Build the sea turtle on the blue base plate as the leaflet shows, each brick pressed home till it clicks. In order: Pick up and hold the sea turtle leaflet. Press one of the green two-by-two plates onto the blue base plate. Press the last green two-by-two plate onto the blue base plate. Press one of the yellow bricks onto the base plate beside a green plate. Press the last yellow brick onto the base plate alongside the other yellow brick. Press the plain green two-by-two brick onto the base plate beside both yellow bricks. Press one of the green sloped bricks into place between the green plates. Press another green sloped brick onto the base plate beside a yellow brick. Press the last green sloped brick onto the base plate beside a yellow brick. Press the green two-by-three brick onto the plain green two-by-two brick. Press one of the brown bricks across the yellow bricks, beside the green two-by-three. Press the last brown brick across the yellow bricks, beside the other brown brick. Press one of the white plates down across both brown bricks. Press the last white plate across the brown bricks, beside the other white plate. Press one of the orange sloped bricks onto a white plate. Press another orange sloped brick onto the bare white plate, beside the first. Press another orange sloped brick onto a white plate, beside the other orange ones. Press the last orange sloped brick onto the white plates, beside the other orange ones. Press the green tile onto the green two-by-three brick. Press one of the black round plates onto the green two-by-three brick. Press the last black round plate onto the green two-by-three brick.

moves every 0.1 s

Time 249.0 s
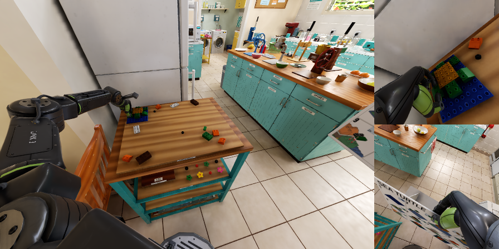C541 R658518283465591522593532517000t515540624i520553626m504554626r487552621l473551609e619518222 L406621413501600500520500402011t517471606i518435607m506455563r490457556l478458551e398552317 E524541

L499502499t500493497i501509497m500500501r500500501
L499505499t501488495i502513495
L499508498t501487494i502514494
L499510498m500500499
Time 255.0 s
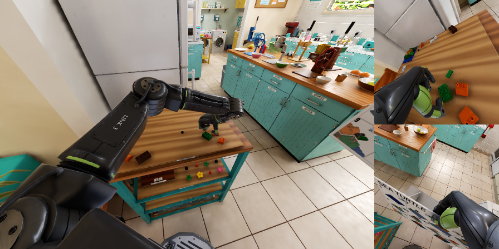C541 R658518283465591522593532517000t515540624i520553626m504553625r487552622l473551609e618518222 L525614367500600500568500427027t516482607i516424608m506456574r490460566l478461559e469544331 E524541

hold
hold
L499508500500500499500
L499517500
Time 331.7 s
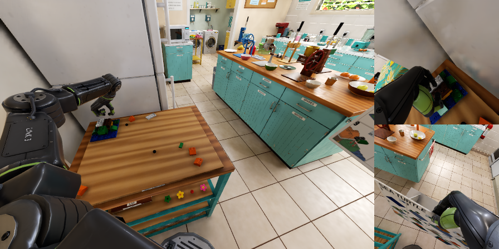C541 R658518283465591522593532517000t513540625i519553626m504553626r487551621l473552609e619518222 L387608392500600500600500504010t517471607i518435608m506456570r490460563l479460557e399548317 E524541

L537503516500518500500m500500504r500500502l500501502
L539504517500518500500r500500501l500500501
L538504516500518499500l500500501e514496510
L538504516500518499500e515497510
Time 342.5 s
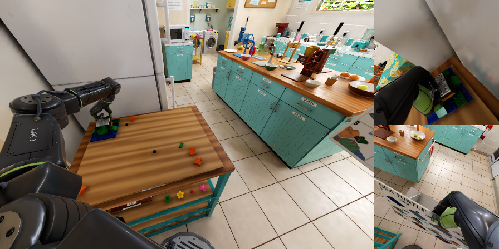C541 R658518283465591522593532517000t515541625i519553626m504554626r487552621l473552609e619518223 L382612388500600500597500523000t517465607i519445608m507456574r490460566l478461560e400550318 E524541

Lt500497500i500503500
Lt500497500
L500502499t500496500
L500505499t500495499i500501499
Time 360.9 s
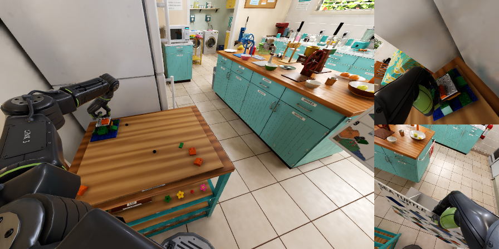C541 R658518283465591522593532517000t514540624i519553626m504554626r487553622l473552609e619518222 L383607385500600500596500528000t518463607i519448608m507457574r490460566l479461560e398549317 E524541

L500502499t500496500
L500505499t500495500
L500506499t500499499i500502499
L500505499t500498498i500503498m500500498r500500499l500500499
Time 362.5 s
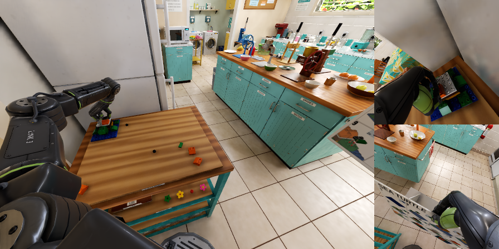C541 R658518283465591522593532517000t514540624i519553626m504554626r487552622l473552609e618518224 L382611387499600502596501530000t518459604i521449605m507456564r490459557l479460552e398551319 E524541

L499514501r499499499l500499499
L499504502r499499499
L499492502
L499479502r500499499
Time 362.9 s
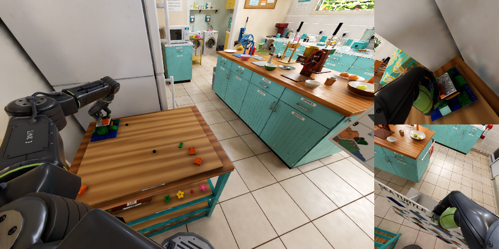C541 R658518283465591522593532517000t514540624i519553626m504554626r487552622l473552609e618518224 L382610386499600501596500529000t518459605i521450606m507455563r490458556l478458551e398550318 E524541

L500470499
L500477497
hold
hold
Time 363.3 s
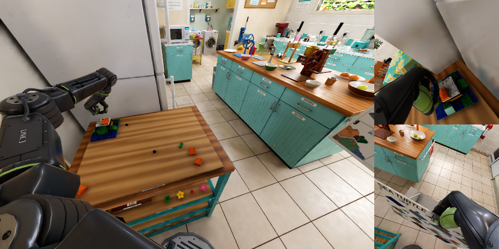C541 R658518283465591522593532517000t514540624i519553626m504554626r487553622l473552609e619518222 L383601386500600500596500529000t517459606i521450607m507455563r490457556l478458551e398548316 E524541

hold
R499498500 L507500496500501500500
L516500492500504500500t501496497i500504497m500500501r500500501l500500501
L521500489500510500500t500505501i499495500m500501505r500503503l501502503
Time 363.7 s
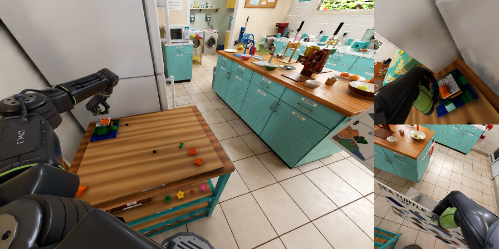C541 R658518283465591522593532517000t514540624i519553626m504554626r487553622l473552609e619518222 L386602384500600500596500526000t517460606i521450607m507455563r490457556l478458551e397548315 E524541

L524500487500515500500t500513501i498485501m500500506r500502506l501502505
L528501485500518500500t499514501i498483501m500501508r500501508l501502507
L532501484500519499500i497487500m499500506
L535502484500519499500t500505500i498494500m499500505r500500504l500500504
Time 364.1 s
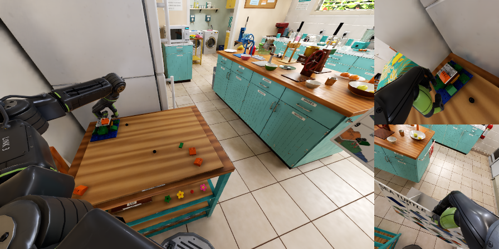C541 R658518283465591522593532517000t514540624i519553626m504554625r487552621l473552609e619518223 L398602379500600500600500501013t517473607i518433608m506456572r490460564l479461558e390549309 E524541

L535502484500519500500m500500502
L535502483500519500500t501500499i500501500
L535502483500518499500t500499500i500501500
L535502483500518499500e498498497
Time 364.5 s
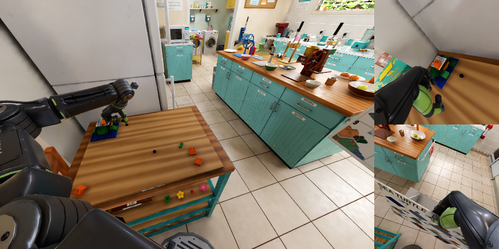C541 R658518283465591522593532517000t514540624i519553626m504554625r487553622l473552609e619518223 L413604372500600500596501473015t517474606i517432608m506456574r490460566l478461560e388550306 E524541

L535502483500519500500e500498500
L536502484500519500500e502499502
L535502483499518500500e504498504
Rt505520492 L535502483499518499500
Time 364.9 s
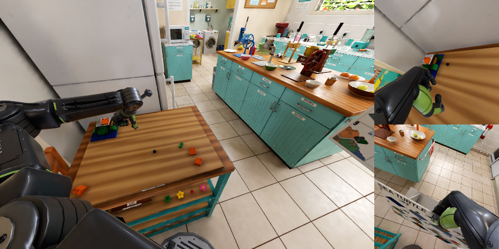C541 R658518283465591522593532517000t514540624i519553626m504554625r487553622l473552609e619518223 L429605365499600500585501448014t517474607i517432608m506456574r490460566l478461560e388549307 E524541

L535502484500519499500
R499498498 L534502484500519500500
L534502483500519500500
L535502483500518499500
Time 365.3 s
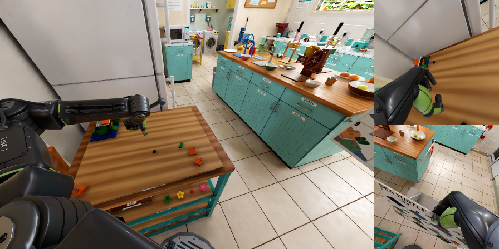C541 R658518283465591522593532517000t515540624i519553626m504554625r487552622l473552609e618517223 L444606358499600500567501426014t517474607i517432608m506456574r490460566l478461560e391549310 E524541

L535502483500518499500
L535502484500519500500e513493512
L535502484500519500500
L535502483500519499500
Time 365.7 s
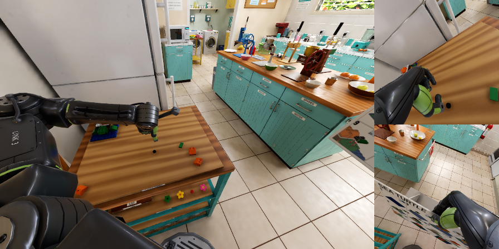C541 R658518283465591522593532517000t515540624i519553626m504554625r487552622l473552609e618517223 L460607351499600501544501410014t517474607i517432608m506456574r490460566l478461560e396547315 E524541

L534502483500518499500
L534502484500518500500
L534502483500519500500
L535502483500519500500
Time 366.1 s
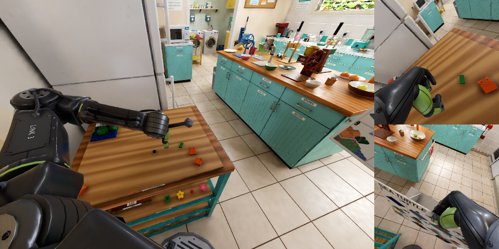C541 R658518283465591522593532517000t515540624i519553626m504554625r487552622l473552609e618517223 L476608343500600501517501401014t517474607i517432608m506456574r490460566l478461560e404546321 E524541

L534502484500518500500e522495514
L534502484499518499500e523495513
L534502483500519499500e523497512
L534502483500519499500
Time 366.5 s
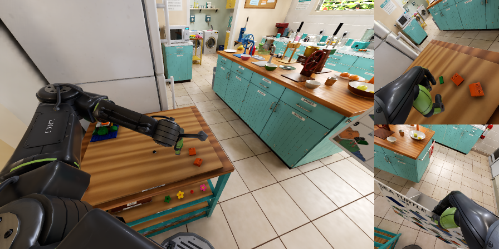C541 R658519283465591522593531517000t515540624i519553626m504554625r487552622l473552609e619518222 L491610336500600500489500401014t517474607i517432608m506456574r490460566l478461560e414545327 E524541

L533502484500519500500
L530501486500518500500
L527502487500518499500
L523503489500514499500e517498505
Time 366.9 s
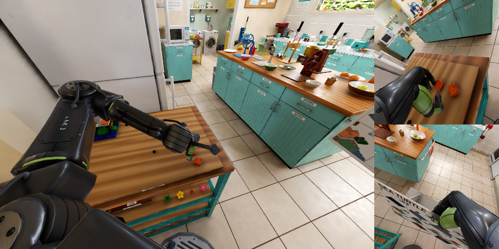C541 R658519283465591522593532517000t515540624i519553626m504554625r487552622l473552609e618518222 L503611331499600500465500406014t517474607i517432608m506456574r490460566l478461560e423546331 E524541

L518504491500509500500e516499506
L511506494500505500500e513503504
L506507496
L501505498
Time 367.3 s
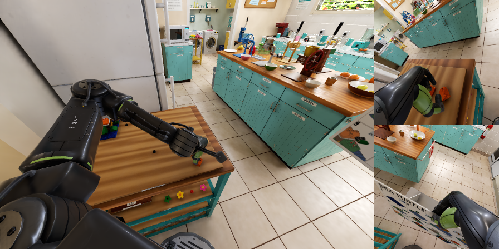C541 R658518283465591522593532517000t515540624i519553626m504554625r487552622l473552609e618518223 L511614327499600500454500411014t517474607i517432608m506456574r490460566l478461560e429546332 E524541

hold
hold
hold
L499500499
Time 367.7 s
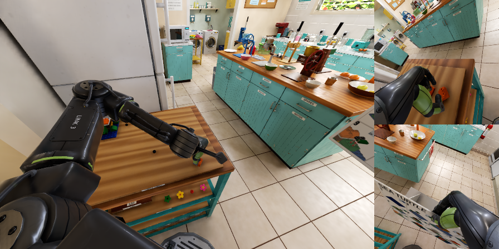C541 R658518283465591522593532517000t515540624i519553626m504554625r487552622l473552609e618518223 L511614327500600500454500411014t517474607i517432608m506456574r490460566l478461560e429546333 E524541

hold
L499504500
L499512501500499499500
L500517501
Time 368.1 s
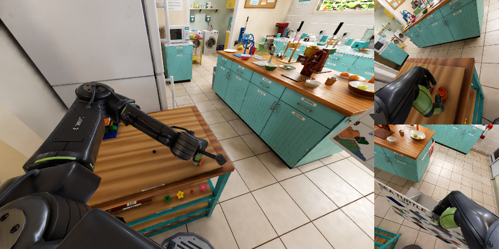C541 R658518283465591522593532517000t515540624i519553626m504554625r487552622l473552609e618518223 L511618328500600500455500411014t517474607i517432608m506456574r490460566l478461560e430548333 E524541

L500517500
L499513500
L499508500
L499504499
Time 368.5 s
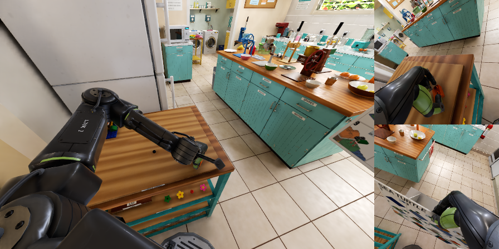C541 R658518283465591522593532517000t515540624i519553626m504554625r487552622l473552609e618518223 L511623328500600500455500411014t517474607i517432608m506456574r490460566l478461560e431552333 E524541

hold
hold
hold
L498498500499499500500
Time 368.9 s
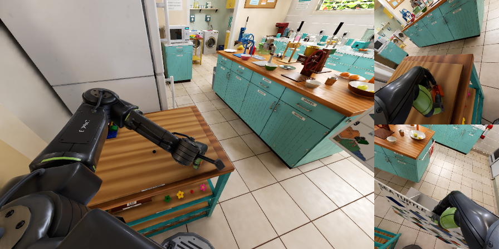C541 R658518283465591522593532517000t515540624i519553626m504554625r487552622l473552609e618518223 L511624328500600500455500411014t517474607i517432608m506456574r490460566l478461560e431553333 E524541

L497498500
hold
hold
hold
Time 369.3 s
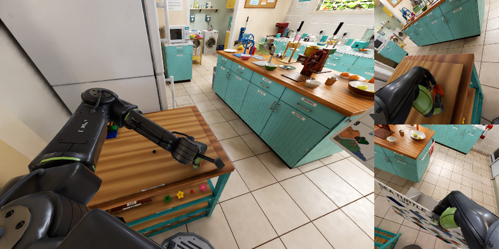C541 R658518283465591522593532517000t515540624i519553626m504554625r487552622l473552609e618518223 L511623328500600499455499410014t517474607i517432608m506456574r490460566l478461560e430553333 E524541

hold
hold
hold
hold
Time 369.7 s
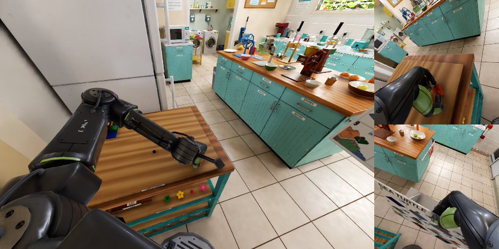C541 R658518283465591522593532517000t515540624i519553626m504554625r487552622l473552609e618518223 L511623328500600499455499410014t517474607i517432608m506456574r490460566l478461560e430553333 E524541

L498500500t500496500i500505500
L498501500
Li501505500
L499501499t500501500i500501500
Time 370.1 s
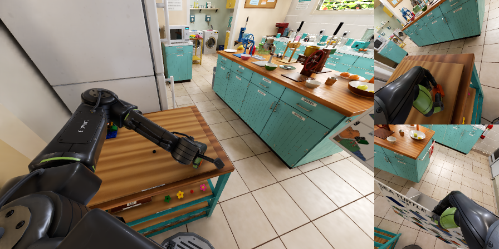C541 R658518283465591522593532517000t515540624i519553626m504554625r487552622l473552609e618518223 L511624328500600499455500410010t517472607i518435608m506456574r490460566l478461560e430553333 E524541

Lt500499499i500503499m500500499r500500499l500500499
L499502499t501498498i501504498m500500497r500500497l501500497
hold
Lt501497499i501504499m500500497r500500497l501500497
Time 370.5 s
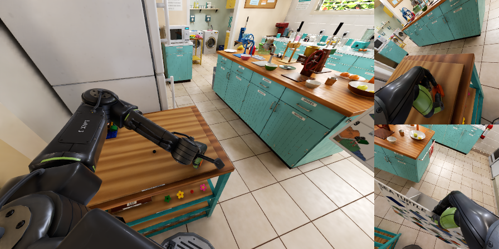C541 R658518283465591522593532517000t515540624i519553626m504554625r487552622l473552609e618518223 L511624328500600500455500410010t517471606i518436607m506456571r490460563l479461557e430553333 E524541

Lm500500497r500500497
Lt500496499i500505499m500500497l500500498
Lm500500497r500500497l500500498
hold
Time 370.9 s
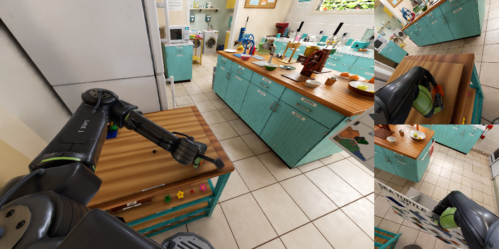C541 R658518283465591522593532517000t515540624i519553626m504554625r487552622l473552609e618518223 L511624328500600500455500410010t517471606i518436608m506456567r490460560l479461554e430553333 E524541

L498499499m500500497r500499498l500499498
L498489499e502490499
L498476499
L499461499501500500500t501496498i501505498m500499498r500499499l500499499
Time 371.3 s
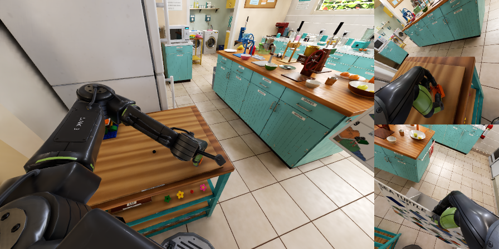C541 R658518283465591522593532517000t515540624i519553626m504554625r487552622l473552609e618518223 L511617328500600499456499410010t517471607i518436608m507456565r490459558l478460553e430549333 E524541

L498455499
L498459499
L499469499r499499498l500499499e497480496
L499483499
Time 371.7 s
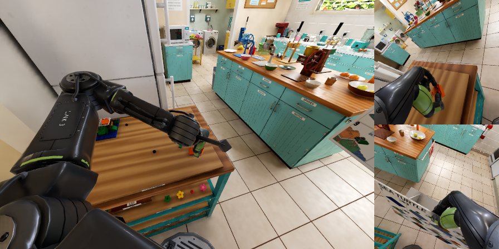C541 R658518283465591522593532517000t515540624i519553626m504554625r487552622l473552609e618518223 L511601328500600500456500410010t518471607i518436608m506455563r490458557l478458552e427540331 E524541

hold
L499499500
hold
B500500501
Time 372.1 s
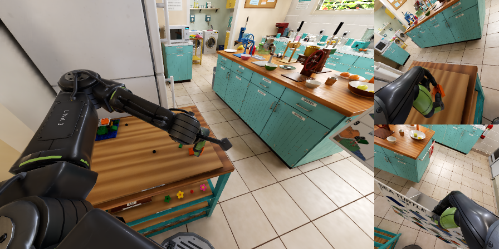C541 R658518283465591522593532517000t515540624i519553626m504554625r487552622l473552609e618518223 L511601328500600500456500410010t518471607i518436608m506455563r490458556l478458551e427539331 E524541

B499502509
B496505523
B493509539
B491512553
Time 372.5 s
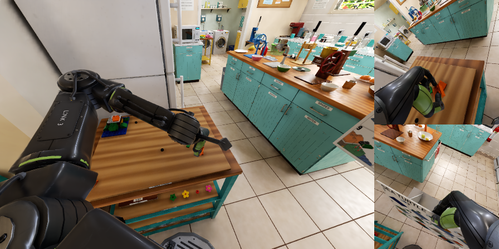C541 R658519283465591522593532517000t515540624i519553626m504554625r487552621l473552609e617518223 L510601328500600500456500410010t518471607i518436608m506455563r490458556l478458551e426539331 E523541

B490514563
B489515568
B488516569
B488515566
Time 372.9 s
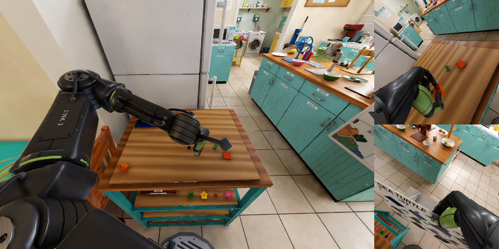C541 R658518283465591522593532517000t515540624i519553626m504554625r487553622l473552609e619518219 L511601328500600500456500410010t518471607i518436608m506455563r490458556l478458551e431539332 E524541

B490513558
Rt503519492m500498500 B492510546
B495507532
B498504517
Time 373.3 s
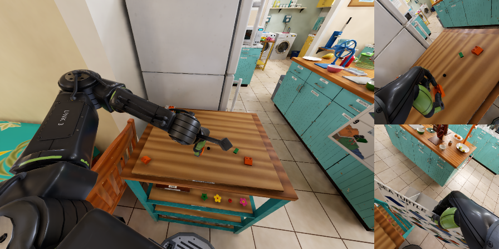C541 R658518283465591522593531517000t514540624i519553626m504554626r487553622l473552609e619518223 L511601328500600500456500410010t518471607i518436608m506455563r490458556l478458551e428539331 E524541

hold
hold
hold
hold
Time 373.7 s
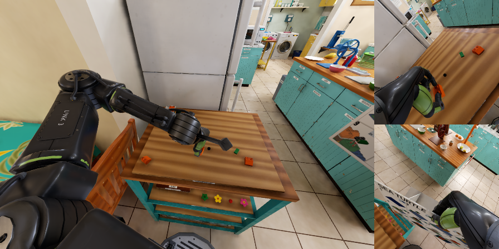C541 R658519283465591522593532517000t514540624i519553626m503554626r487553622l473552609e618518223 L511601328500600500456500410010t518471607i518436608m506455563r490458556l478458551e427539331 E524541

hold
hold
hold
hold
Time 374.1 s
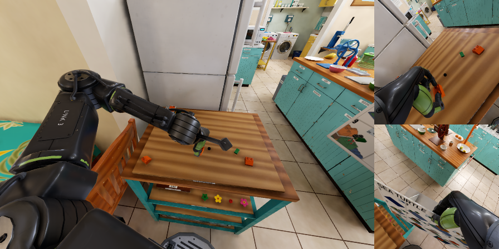C541 R658518283465591522593532517000t514540624i519553626m503554626r487553622l473552609e618518223 L511601328500600500456500410010t518471607i518436608m506455563r490458556l478458551e428539331 E524541

hold
L494499509
L488498520500499500500
L482498531500497500500
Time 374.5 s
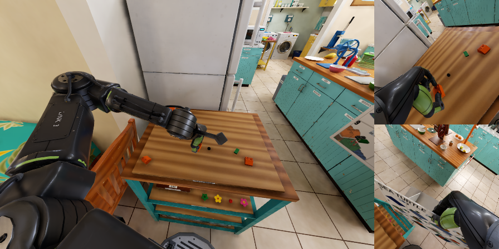C541 R658518283465591522593532517000t514540624i519553626m503554626r487553622l473552609e618518223 L509601332500600500456500410010t518471607i518436608m506455563r490458556l478458551e423539330 E524541

L478498540500495500500
L477498544500495500500
L477498544501495500500e479501491
L477498544501495500500t499496498i501506497m500500499r500499500
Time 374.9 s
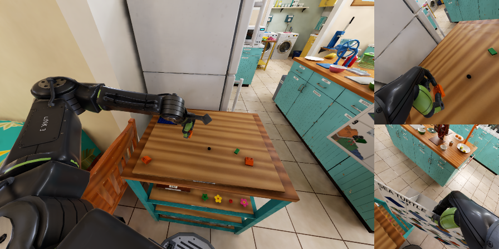C541 R658518283465591522593532517000t514540624i519553626m503554626r487553622l473552609e618518222 L500601350500600500463500407010t518471607i518436608m506455563r490458556l478458551e414541326 E524541

L477497544501495500500
Rt504519492m500497498 L477498544501496500500
L477498544501496499500
L477498543500495499500
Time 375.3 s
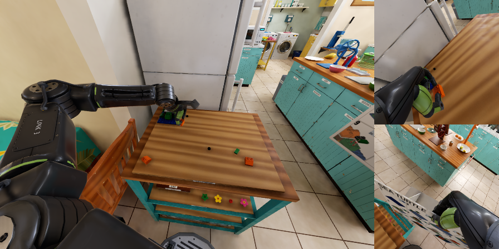C541 R658518283465591522593532517000t514540624i519553626m503554626r487552621l473552609e618518222 L490600372500600500470500405010t517471607i518436608m507455563r490457556l478458551e409543324 E524541

L477497544500495500500
L477497544501496500500e504498502
L477498544501496500500
L477497543501495500500
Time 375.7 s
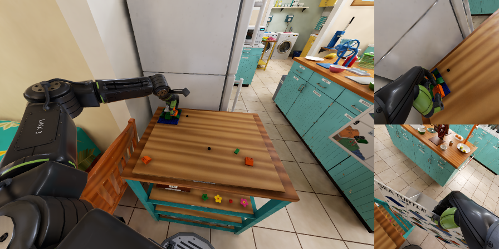C541 R658518283465591522593532517000t514540624i519553626m503554626r487552621l473552609e618518222 L480599392500600500476500403010t517471607i518436608m507455563r490457556l478458551e409543324 E524541

L477498543501495500500
L478498544501495500500
L478498543501495500500
L481500537501496500500
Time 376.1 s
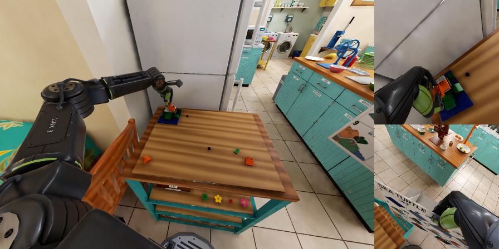C541 R658518283465591522593532517000t514540624i519553626m503554626r487552621l473552609e618518222 L472599408499600500482500402010t517471607i518436608m507455563r490457556l478458551e415545327 E524541

L484501529501497500500
L490505517
L495507507
L498504501
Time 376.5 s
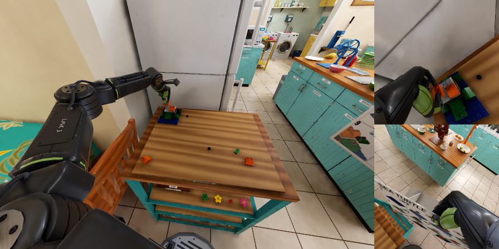C541 R658518282465591522593532517000t514540624i519553626m503554626r487552621l473552609e618518222 L467602417499600501485501401010t517471607i518436608m507455562r490457556l478458551e420548329 E524541

hold
L499499499
hold
L499500499500499500500
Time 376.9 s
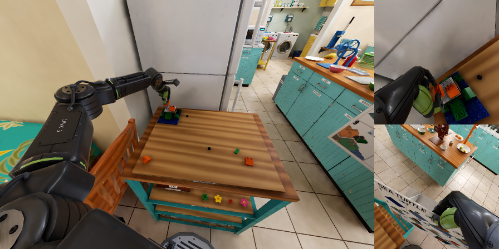C541 R658518282465591522593532517000t514540624i519553626m503554626r487552621l473552609e618518222 L467602417499600501485501401010t517471607i518436608m507455562r490457556l478458551e420548329 E524541

L499502497499498499500
L498504496498498498500
L498507497
L499509498
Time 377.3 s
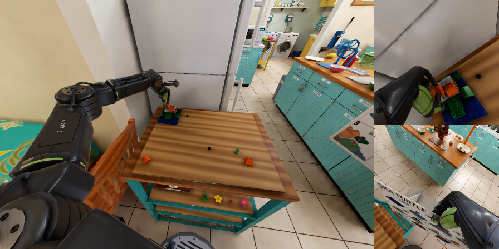C541 R658518283465591522593532517000t514540624i519553626m503554626r487552621l473552609e618518222 L467605416501600499487499401010t517471607i518436608m507455562r490457556l478458551e419549329 E524541

L499510499e503500501
L499509499e503502502
L499506499500500499500e502504502
L499505499e502502501
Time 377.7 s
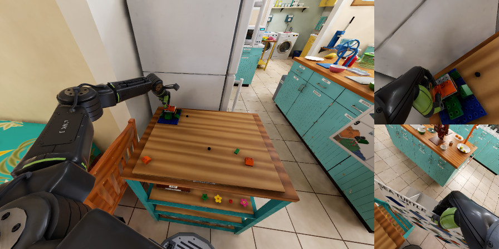C541 R658518283465591522593532517000t514540624i519553626m503554626r487552621l473552609e618518222 L467608416501600499487499401010t517471607i518436608m507455562r490457556l478458551e419550329 E524541

L499502499e502500501
L500501499e502502501
L500500499
hold
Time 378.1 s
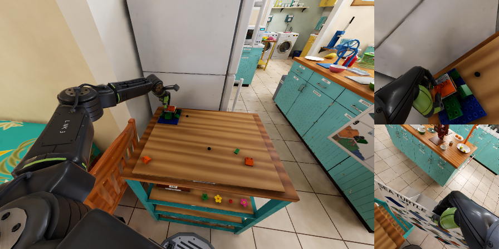C541 R658518283465591522593532517000t514540624i519553626m503554626r487552621l473552609e618518222 L467609416502600499487499401010t517471607i518436608m507455562r490457556l478458551e420550329 E524541

L499500499
L499500499
L499501499
L499501499
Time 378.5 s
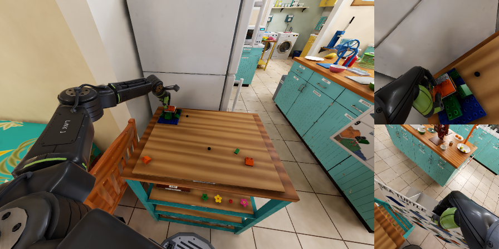C541 R658518283465591522593532517000t514540624i519553626m503554626r487552621l473552609e618518222 L467610416502600499487499401010t517471607i518436608m507455562r490457556l478458551e420550329 E524541

hold
hold
L499502499t501492496i501509496m500500501
L499505499t502488494i503513494r500500501
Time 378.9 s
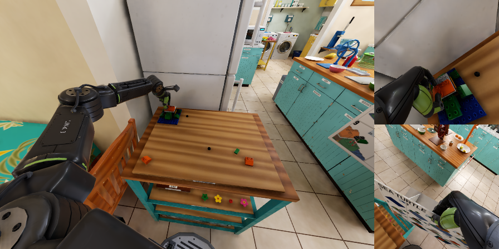C541 R658518283465591522593532517000t514540624i519553626m503554626r487552621l473552609e618518222 L468610417502600499487500401010t517471607i518436608m507455563r490457556l478458551e420550330 E524541

L499507499t502486494i503514493
L499510499r500500499
L500512499r500500499
L500513499m500500499
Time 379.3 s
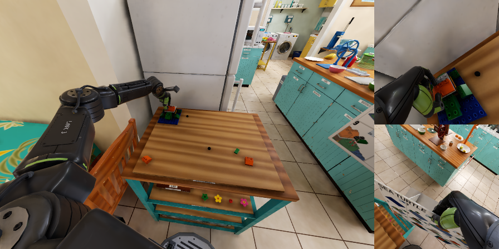C541 R659518283465591522593532517000t514540624i519553626m503554626r487552621l473552609e619518223 L468611417502600500488500401011t518471606i519436607m506455563r490457556l478458551e420551331 E524541

L500516499
L500518499
L499518499
L499518499
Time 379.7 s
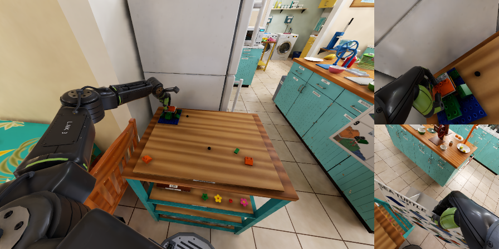C541 R658518283465591522593531517000t514540624i519553626m503554626r487552621l473552609e619518224 L467611418503600501488501401011t518471606i519435607m507455562r490457556l478458551e420552331 E524541

hold
hold
L500510499t501493498i501508498
L500503499t500499500i500501500
